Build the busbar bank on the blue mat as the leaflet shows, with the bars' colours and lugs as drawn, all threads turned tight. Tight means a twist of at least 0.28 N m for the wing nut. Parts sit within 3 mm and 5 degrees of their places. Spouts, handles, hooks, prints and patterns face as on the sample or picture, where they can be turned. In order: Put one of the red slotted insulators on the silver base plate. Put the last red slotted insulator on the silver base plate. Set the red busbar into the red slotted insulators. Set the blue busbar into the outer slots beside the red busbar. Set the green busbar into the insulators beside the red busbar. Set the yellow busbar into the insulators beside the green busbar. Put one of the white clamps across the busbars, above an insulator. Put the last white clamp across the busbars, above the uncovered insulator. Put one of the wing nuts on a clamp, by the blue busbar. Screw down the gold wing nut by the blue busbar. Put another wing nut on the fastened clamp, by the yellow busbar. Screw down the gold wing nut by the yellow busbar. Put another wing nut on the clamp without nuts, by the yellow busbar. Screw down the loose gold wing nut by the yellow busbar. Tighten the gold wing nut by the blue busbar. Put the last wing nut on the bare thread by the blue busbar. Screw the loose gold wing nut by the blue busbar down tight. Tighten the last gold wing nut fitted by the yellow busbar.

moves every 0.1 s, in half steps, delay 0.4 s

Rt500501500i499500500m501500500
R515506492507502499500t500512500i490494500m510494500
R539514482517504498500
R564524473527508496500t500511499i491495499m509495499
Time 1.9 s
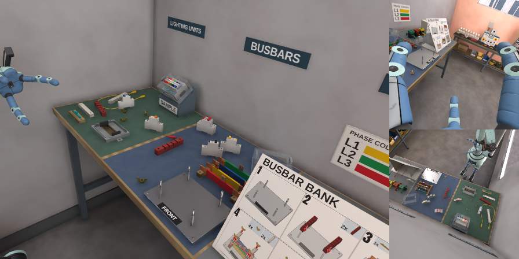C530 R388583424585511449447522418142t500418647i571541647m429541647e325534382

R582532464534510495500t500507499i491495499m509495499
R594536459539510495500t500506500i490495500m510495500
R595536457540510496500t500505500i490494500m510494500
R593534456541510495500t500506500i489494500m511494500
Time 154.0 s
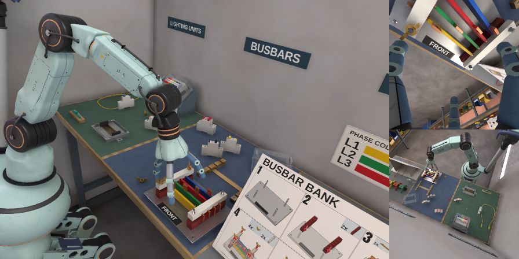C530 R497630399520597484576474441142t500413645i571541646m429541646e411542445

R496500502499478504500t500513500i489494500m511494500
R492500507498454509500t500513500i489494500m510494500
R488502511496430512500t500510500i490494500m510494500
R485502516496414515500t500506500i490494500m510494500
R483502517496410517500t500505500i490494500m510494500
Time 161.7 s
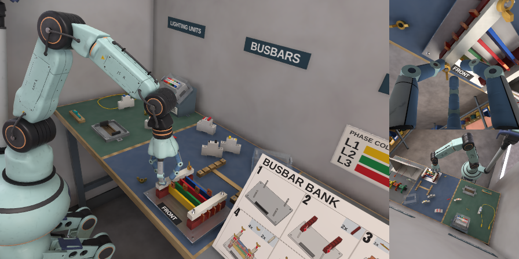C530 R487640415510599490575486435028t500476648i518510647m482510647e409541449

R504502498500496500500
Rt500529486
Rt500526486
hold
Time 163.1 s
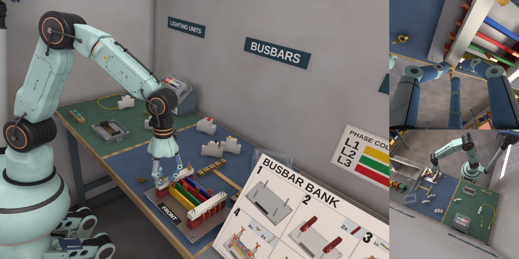C530 R486640415506599488559487421026t500484644i520512647m481515647e409541450

R430516559504400514500t500482509m502502500
R441546550506400512500
R455570540507404511500m501501500
R470566527505424507500
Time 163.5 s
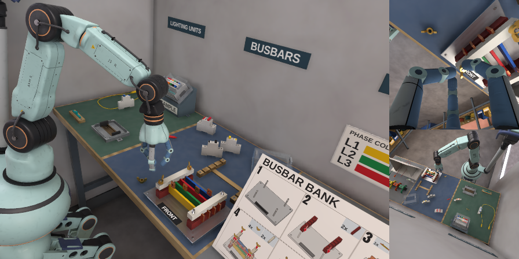C530 R476633424506599492588491454020t500492640i520512647m478509646e399538453

R482550516505446504500t500499500
R491526508503470503500
R496510502
hold
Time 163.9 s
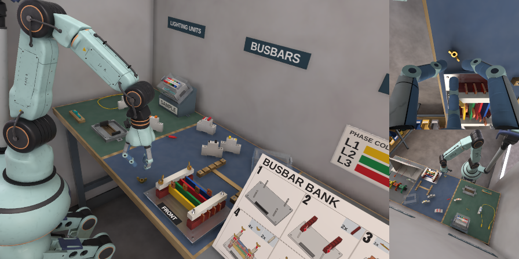C530 R464644434502600498597499524030t500478647i520512647m480511646e393536456

hold
R513510490502504501500
R523522480502506504500
R517534485
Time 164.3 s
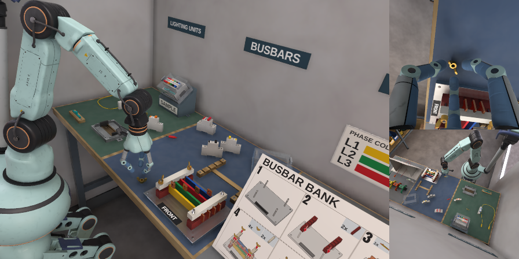C530 R462650436501600500591499542030t500477647i520512647m480511646e395536456

R504542495
R500536500
R500524500
R500514500
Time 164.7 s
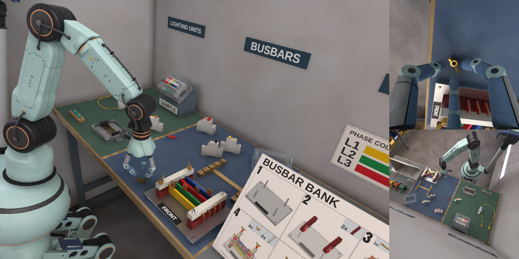C530 R465653433499600501592501540030t500477647i520512647m480511646e400538454

hold
hold
Rt500505500i496497500m504498500
hold
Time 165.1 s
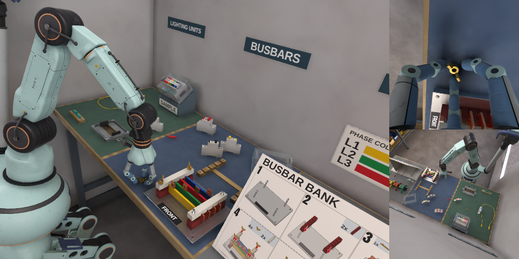C530 R465660433499600500592501540030t500477647i520512647m480511646e405540453

Rt500505500i495497500m504498500
Rt500505500i495497500m504498500
Rt500505500i495497500m504498500
Rt500505500i495497499m504498500
Rt500505500i494497499m504497500
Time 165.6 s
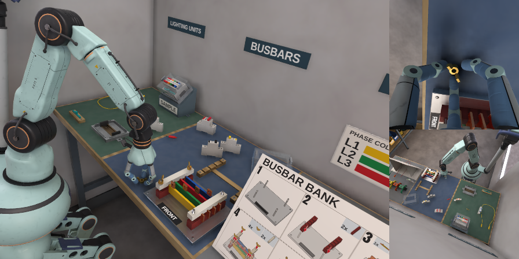C530 R465660433499600501592501540025t500480647i519511647m482510646e405540453

R498502499500500500500t500505500i498499499m504497500
Rt500499500m505497500
R501502498t500503498i495496497m504498497
Rt500507496i489493495m508495495
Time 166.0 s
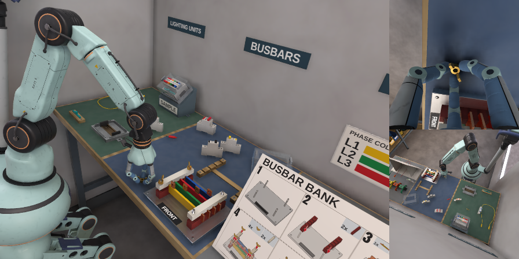C530 R465660433499600501592501540016t500486647i515509647m486508647e405540453

Rt500512494i484491492m512493492
Rm513493492
hold
Ri486492492
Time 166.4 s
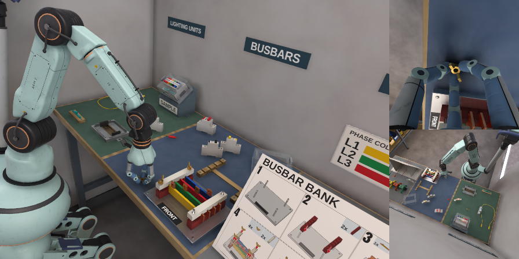C530 R465660433499600501592500540013t500487647i515508647m489507647e405540453

hold
hold
R500474500
R500448500
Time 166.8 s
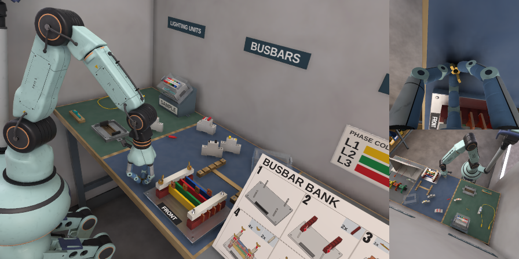C530 R465660433499600501592501540010t500489646i513507647m489506646e405540453

R500434497500494500500
R506430492500486500500
R517422483500470500500
R525416472500450500500
R542432454500434500500
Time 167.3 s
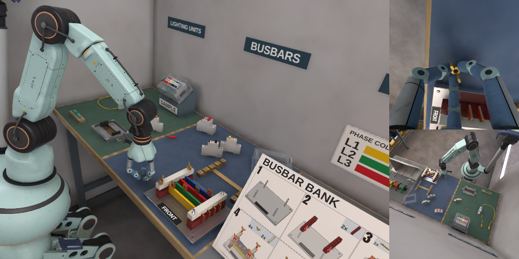C530 R465654433499600501592500540010t500489646i513507647m489506646e402538454

R559454437500422500500
R570480426500420500500
R574496421500422500500
R574502418500422500500
